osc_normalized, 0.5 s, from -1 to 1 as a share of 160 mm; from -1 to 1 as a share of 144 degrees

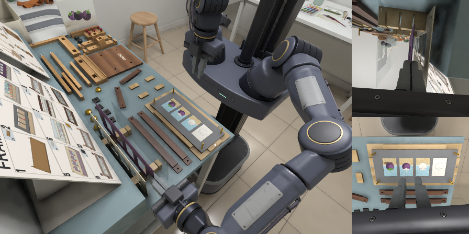R 299 5 224, 0 0 -100, -8 100 0, 14. L 613 163 102, -1 -97 -26, 100 0 -3, 1. Base. Camera 742 344 634, -47 -44 -77, -74 67 7

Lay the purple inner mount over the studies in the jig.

[0.000, 0.000, 0.000, 0.000, 0.000, 0.000, 0.75, 0.009, -0.002, 0.644, 0.000, 0.004, 0.001, 1.00, 0.000, 0.000, 0.000]
